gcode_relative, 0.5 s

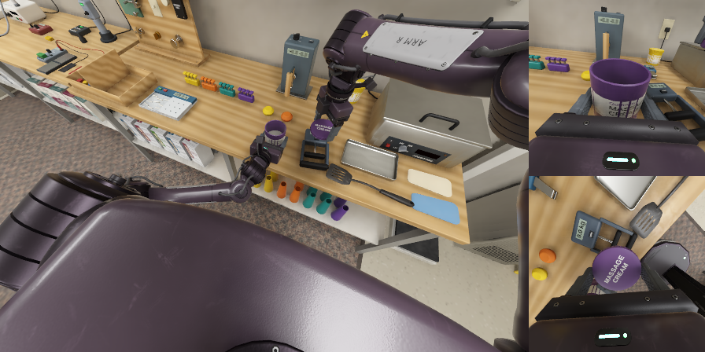R 589 25 196, 1 0 -100, -75 -66 -1, 85. L 568 187 97, 98 2 -19, 2 -100 0, 78. Camera 116 29 633, 44 20 -87, 41 -91 0

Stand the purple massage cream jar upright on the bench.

T1 G91 G1 X42.4 Y-83.5 Z-40.5 A0.4 B-2.5 C0.1 S75.8
T2 G91 G1 X15.0 Y116.1 Z-0.7 A-0.1 B-0.1 C6.4 S67.8
